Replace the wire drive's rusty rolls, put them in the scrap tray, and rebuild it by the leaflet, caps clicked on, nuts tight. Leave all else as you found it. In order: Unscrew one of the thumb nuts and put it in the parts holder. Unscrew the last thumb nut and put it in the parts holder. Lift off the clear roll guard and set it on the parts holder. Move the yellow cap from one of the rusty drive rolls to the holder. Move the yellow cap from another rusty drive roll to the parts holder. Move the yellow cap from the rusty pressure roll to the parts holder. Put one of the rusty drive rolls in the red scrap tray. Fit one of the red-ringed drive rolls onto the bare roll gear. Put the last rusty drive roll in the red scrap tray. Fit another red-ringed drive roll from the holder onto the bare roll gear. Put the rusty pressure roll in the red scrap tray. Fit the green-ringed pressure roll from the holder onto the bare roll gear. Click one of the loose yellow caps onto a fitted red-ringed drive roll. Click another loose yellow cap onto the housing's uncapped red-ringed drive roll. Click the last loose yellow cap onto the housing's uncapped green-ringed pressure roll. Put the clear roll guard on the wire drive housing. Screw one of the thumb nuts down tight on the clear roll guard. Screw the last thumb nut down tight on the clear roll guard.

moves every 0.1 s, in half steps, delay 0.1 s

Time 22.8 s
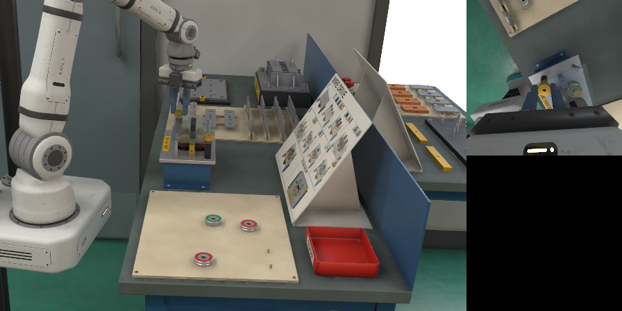C522 R471639660500600500597500478025e414541599

R500500500500374500500
R500500500499372501500
R500500500499372501500
R500500500499372501500
R500500500499372501500
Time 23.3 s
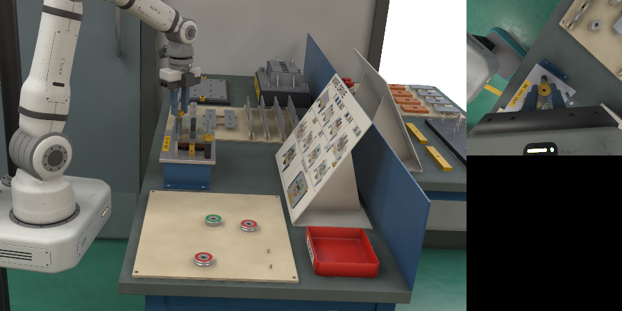C522 R471639660500600500565500576025e414541599

R500500500499372501500
R500500500499370501500
R500500500499370501500
R500500500497372500500
R500500500499372499500
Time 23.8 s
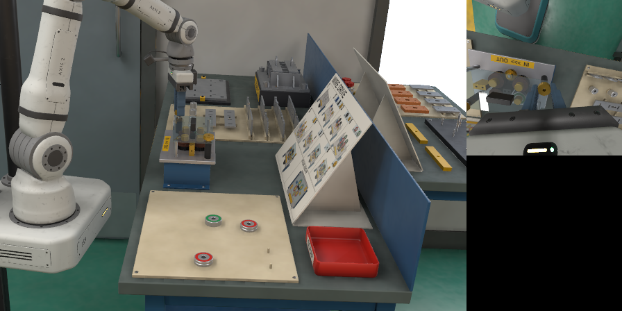C522 R471638660500600501459499591025e414541599

R500500500499372499500
R500500500499372499500
R500500500497370500500
R500500500497370500500
R500500500500372500500
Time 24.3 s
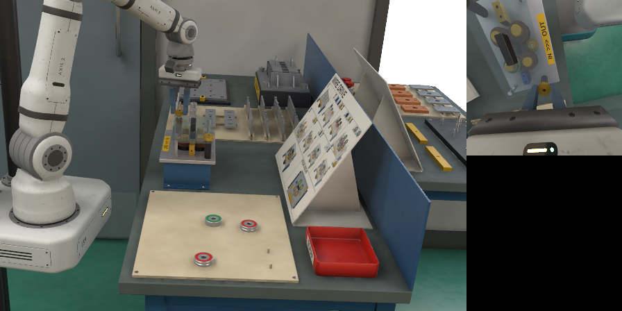C522 R471638660500600500400500503025e414541599

R500500500500372500500
R500500500500372500500
R500500500499372501500
R500500500499372501500
R500500500499374501500
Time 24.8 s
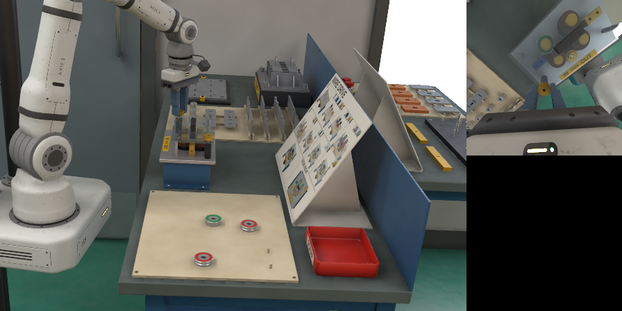C522 R471638660500600500454500411025e414541599

R500500500499384501510
R500500500500426500500
R500500500500470500500
hold
R500500500500508500500
